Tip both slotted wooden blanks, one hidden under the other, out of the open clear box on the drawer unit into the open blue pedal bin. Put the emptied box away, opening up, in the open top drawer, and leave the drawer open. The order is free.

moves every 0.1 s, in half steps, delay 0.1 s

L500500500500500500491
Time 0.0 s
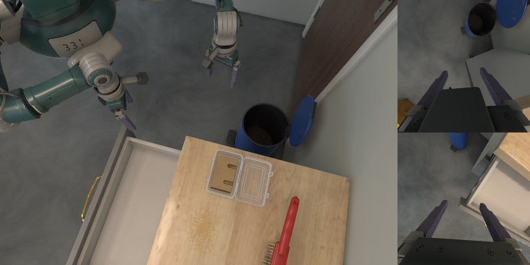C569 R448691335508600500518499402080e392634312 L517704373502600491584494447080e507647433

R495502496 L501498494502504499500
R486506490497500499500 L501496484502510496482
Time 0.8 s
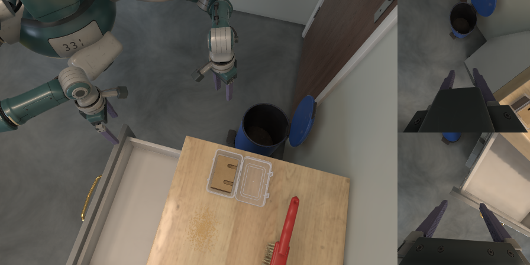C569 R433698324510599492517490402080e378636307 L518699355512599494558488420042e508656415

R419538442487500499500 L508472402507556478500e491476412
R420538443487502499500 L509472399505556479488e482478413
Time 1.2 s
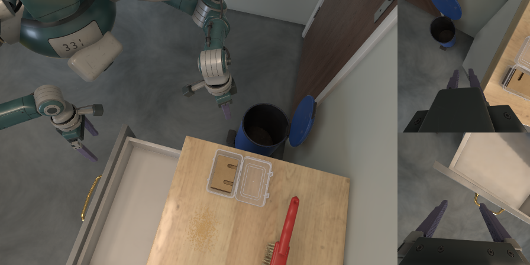C569 R416705312511598483516481403080e359640306 L520693335524597492520487403022e506652395

R420538443487500502500 L507474393504552481500
R417538443488500501500 L506480399505548482500
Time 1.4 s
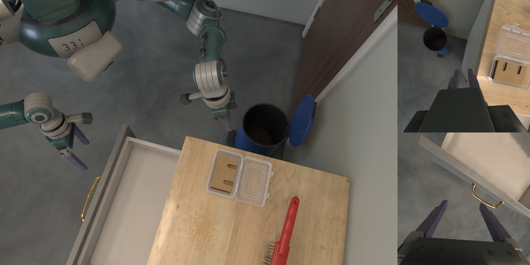C569 R408709306511597478516476404080e350641308 L521690324529595489500489401020e502648386

R425534447487502499500 L506492416503538486500
R432530454487502499500 L504502434502528489500
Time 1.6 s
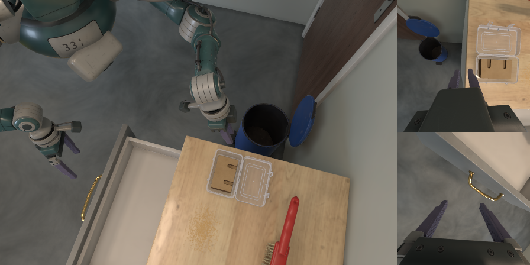C569 R400713300511596474516472405080e341642311 L521688314532594487483492402020e497645378

R449522465 L504508456500516493500
R465514473494500499500 L503512476498508497500
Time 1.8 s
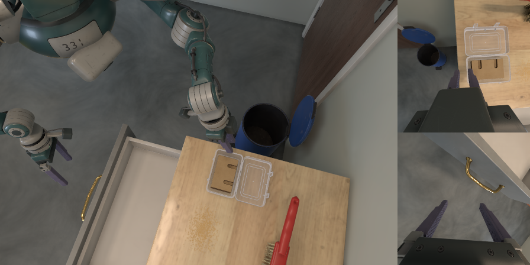C569 R393716296511595470515468406080e335643314 L521688308534593485474494404020e493642372

R480508485 L500510490
L502508499
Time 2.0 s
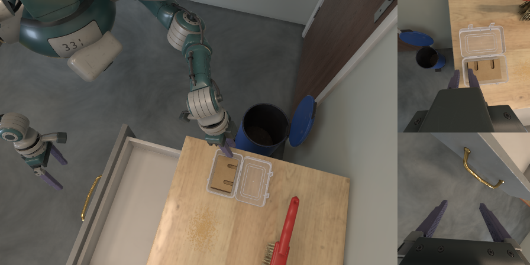C569 R390717294512594468515467407080e331643316 L522689306535592484472493404020e490642370

hold
R502500499498500501500
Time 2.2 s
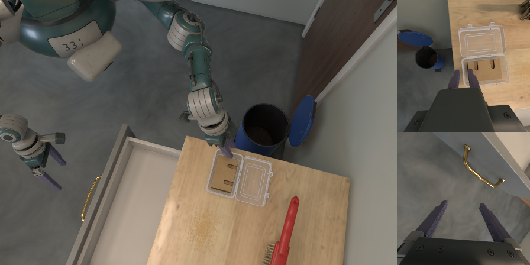C569 R389718293512594468515467407080e330643317 L522690306535592483472493404020e490642370

hold
hold
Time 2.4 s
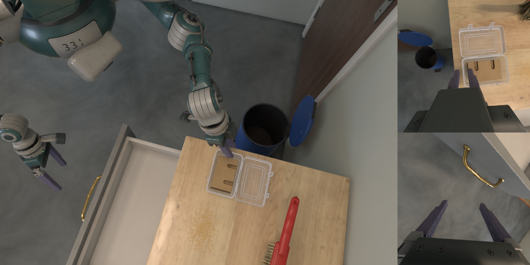C569 R390718293511594468515466407080e330643317 L522690306535592483472493404020e491642370

hold
L497502499501498502500
L494504499
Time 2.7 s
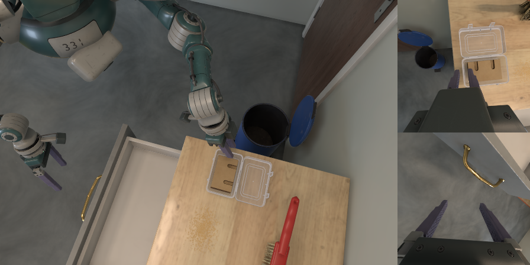C569 R389718293511594468515466407080e330643317 L522690306534592483472493404020e491642370

L493504497500498500500
L494504499500498500500
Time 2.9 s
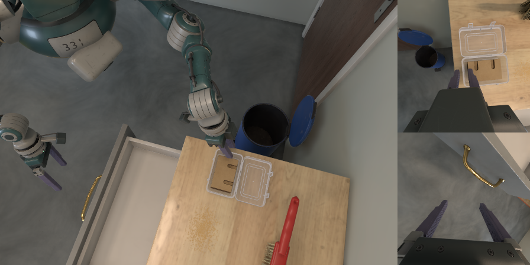C569 R390718293511594468515466407080e330643317 L521690306534593484473493404020e490642370

L497506499
L498510501
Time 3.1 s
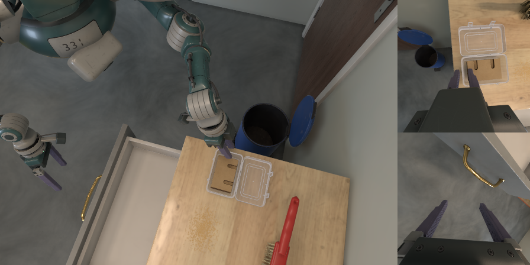C569 R390718293511594468515466407080e330643317 L521691306534593484474493404020e490643369

L500512500
L500512500
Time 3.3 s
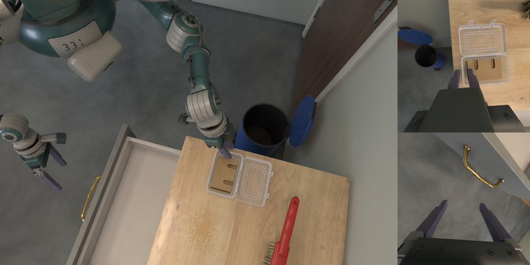C569 R390718293511594468515466407080e330643317 L520692306534593484474493404020e490643369

L500512500
L499512498
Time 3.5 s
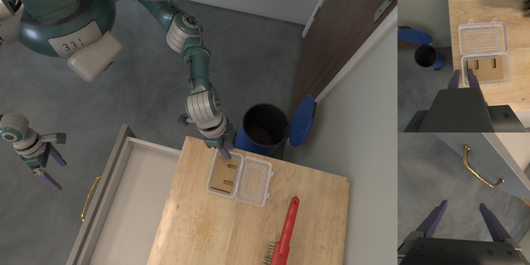C569 R390718293511594468515466407080e330643317 L520693306534593484474493404020e490644370

L500512500
L500510500
